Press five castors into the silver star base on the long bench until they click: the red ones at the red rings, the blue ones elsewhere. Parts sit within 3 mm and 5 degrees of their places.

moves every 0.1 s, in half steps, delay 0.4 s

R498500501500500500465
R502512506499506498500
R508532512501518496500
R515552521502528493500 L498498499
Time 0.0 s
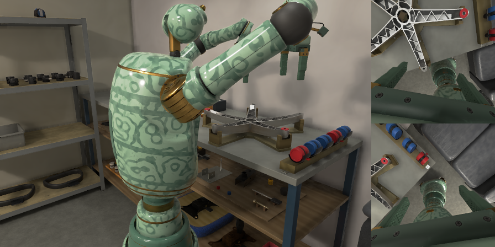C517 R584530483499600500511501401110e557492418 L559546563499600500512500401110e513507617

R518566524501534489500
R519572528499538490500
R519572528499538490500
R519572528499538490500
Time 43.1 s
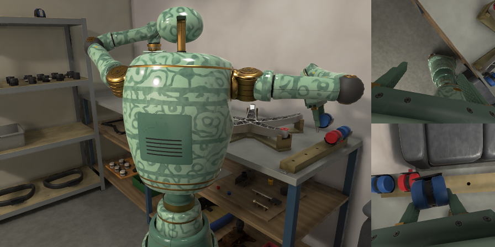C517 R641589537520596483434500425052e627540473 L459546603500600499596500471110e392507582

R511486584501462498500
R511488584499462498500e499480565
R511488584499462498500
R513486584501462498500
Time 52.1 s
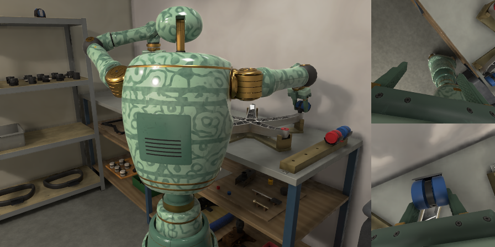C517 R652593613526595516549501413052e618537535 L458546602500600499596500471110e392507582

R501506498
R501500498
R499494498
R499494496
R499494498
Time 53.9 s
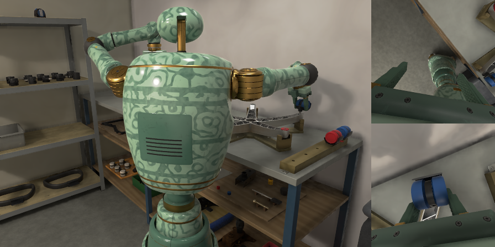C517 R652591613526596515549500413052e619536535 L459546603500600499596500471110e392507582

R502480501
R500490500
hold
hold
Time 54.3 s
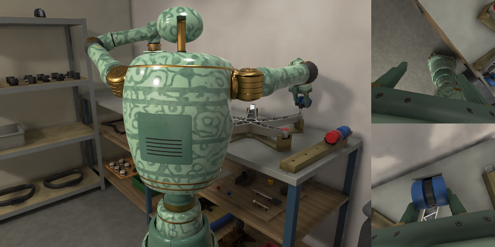C517 R652586613525596515549500413052e618533535 L459546603500600499596500471110e392507582

R495506497501500498500
R493514496503500495500
R493518496503500495500
R497516497
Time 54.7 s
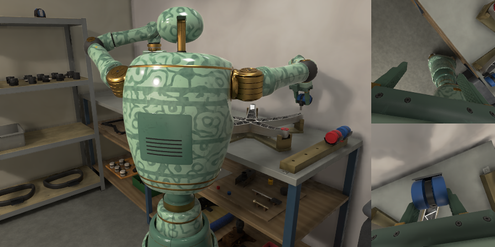C517 R653583613526596515549500413052e618532536 L459546603500600499596500471110e392507582

R498514501
R500514500
hold
R499502498
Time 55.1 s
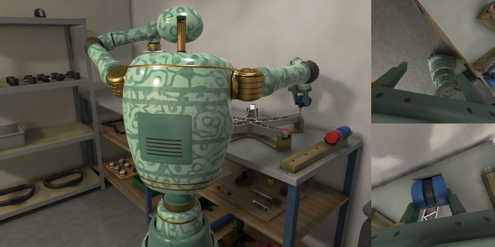C517 R652586613528595516549500413052e619533534 L459546603500600499596500471110e392507582

hold
hold
R499512498
R500526500
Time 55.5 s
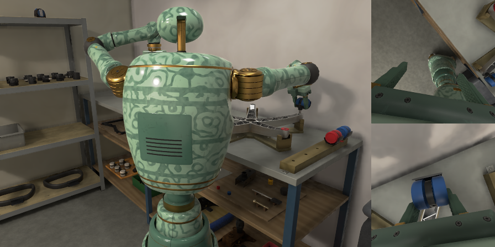C517 R651589613528595516549500413052e619535534 L459546603500600499596500471110e392507582

R502532499
R502526499
R502528499
R504534501
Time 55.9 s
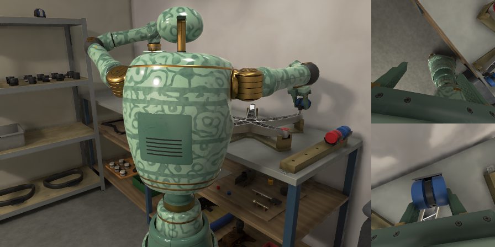C517 R651590613528595516549500413052e619535534 L459546603500600499596500471110e392507582

R504536501
hold
hold
R502520499
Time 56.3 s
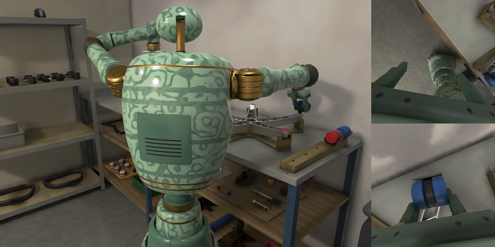C517 R652593613528594517549501413052e619537534 L458546602500600499596500471110e392507582

R502506499
R499500498
R499496498
hold
hold
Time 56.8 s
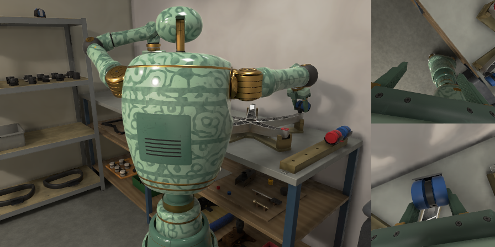C517 R651593613529594516549500413052e619537534 L458546602500600499596500471110e392507582

hold
R498494499
hold
hold
hold
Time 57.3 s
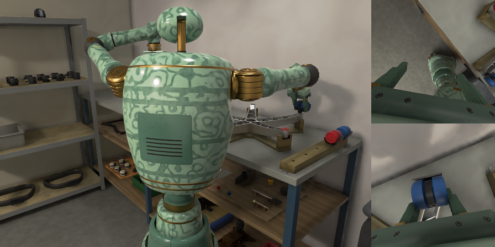C517 R652593613528595516549500413052e619536534 L459546603500600499596500471110e392507582

hold
R500490500
R500488500
R499496498
R499512498
R502522499
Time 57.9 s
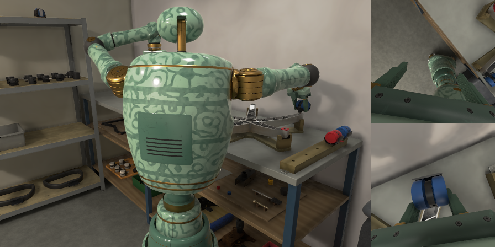C517 R651592613528595516549500413052e619536534 L459546603500600499596500471110e392507582

R502526501
R502530501
R504538501
R507544502
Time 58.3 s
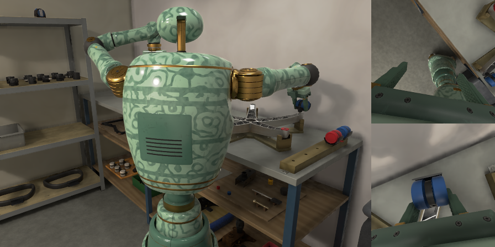C517 R651592613528595516549500413052e619536534 L459546603500600499596500471110e392507582

R507548502
hold
hold
hold
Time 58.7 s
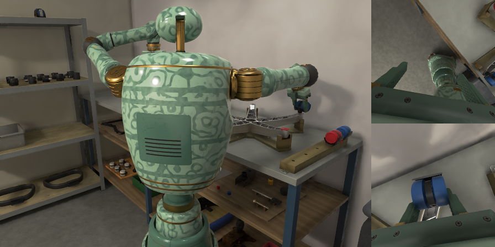C517 R652593613528594517549501413052e619537535 L458546602500600499596500471110e392507582

R502534501
R502522499
R500514500
R498504501
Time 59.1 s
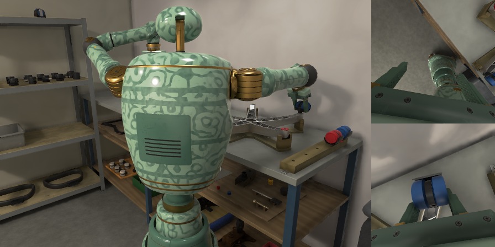C517 R652593613527595516549501413052e619537535 L458546602500600499596500471110e392507582

R498498499
R498494499
hold
R498494499
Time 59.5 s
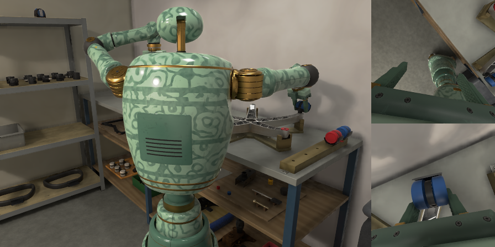C517 R652593613527595516549501413052e619537534 L459546602500600499596500471110e392507582

hold
hold
R497494497499500498523
hold
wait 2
